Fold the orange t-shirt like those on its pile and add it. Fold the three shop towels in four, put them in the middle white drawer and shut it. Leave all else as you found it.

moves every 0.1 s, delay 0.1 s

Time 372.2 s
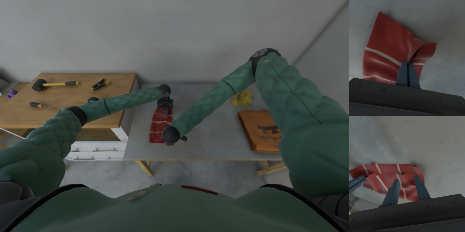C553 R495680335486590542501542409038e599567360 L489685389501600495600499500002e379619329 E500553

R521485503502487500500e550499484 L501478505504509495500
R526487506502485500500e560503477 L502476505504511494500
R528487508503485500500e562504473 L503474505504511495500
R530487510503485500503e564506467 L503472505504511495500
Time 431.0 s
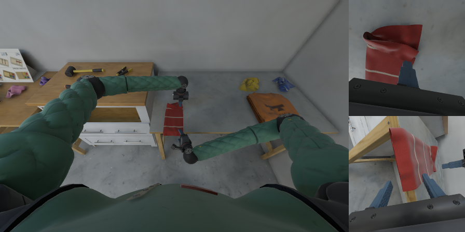C553 R514694347474546585501412548071e642622319 L516680404500600497600500500000e405594353 E500553

R499501518
R498499511499500500491
R499497501 L499499498
R499494492498500500479
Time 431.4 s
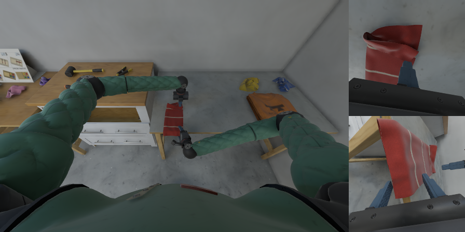C553 R514695355475545585500412547071e641620321 L516680404500600497600500500000e405594353 E500553

R499493489497500500500
R499493490497500500486 L499498499
R500494492497500500500
R499494494496500500488
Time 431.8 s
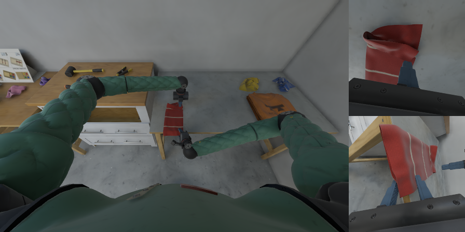C553 R513693351474548584500413550036e642619320 L516680404500600497600500500000e405594353 E500553

R499494496496500500500
R499494497497500500488
R499495498497500500500
R499496498497500500496e500492506
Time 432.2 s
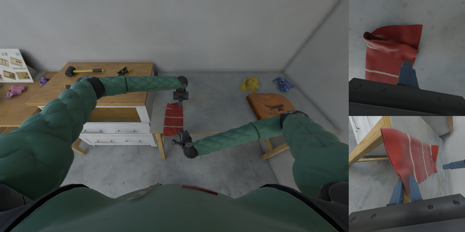C553 R514691350474553581500416555012e643617320 L516680404500600497600500500000e405594353 E500553

hold
R499499498499500499495
R499501497
R499502497
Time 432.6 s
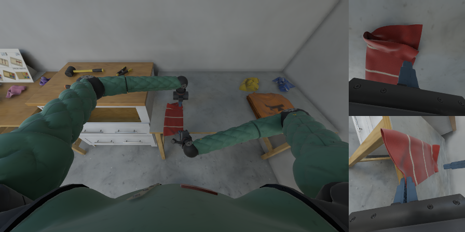C553 R514690349475556579500418557003e643616321 L516680404500600497600500500000e405594353 E500553

hold
hold
hold
hold
L499510497
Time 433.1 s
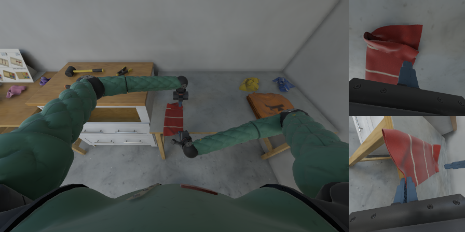C553 R513691349475555579500418557003e643616321 L516680404500600497600500500000e405594353 E500553

L499520496e508513498
L499522496e509511499
L500516497
L500511497
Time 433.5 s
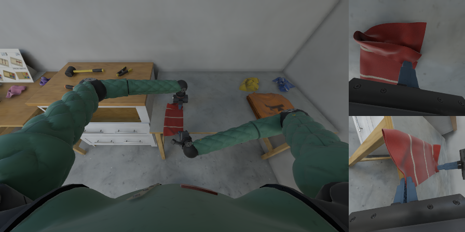C553 R514691349475555579500418557003e643616321 L516688403500600497600500500000e406597352 E500553

L499507499
L499505503
L500503507
L501500511
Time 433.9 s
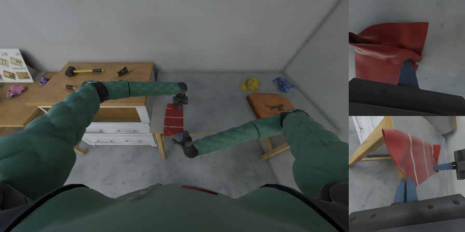C553 R514691349475555579500418557003e643616321 L516692404500600497600500500000e407599352 E500553

L501500515
L501500518
L501500518
L502500517
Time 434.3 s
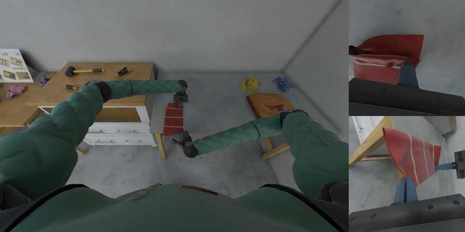C553 R514691349475555579500418557003e643616321 L517692411500600496600500500000e410599353 E500553

L502500517
L501500517e518501504
L501500517e518500504
R499500498500499500500 L501500517
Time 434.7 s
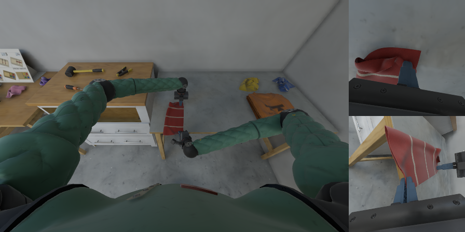C553 R513691349475555579500418557003e643616321 L518692418500600496600500500000e415599354 E500553

L501499516
L501499517
L501498516
L501493513
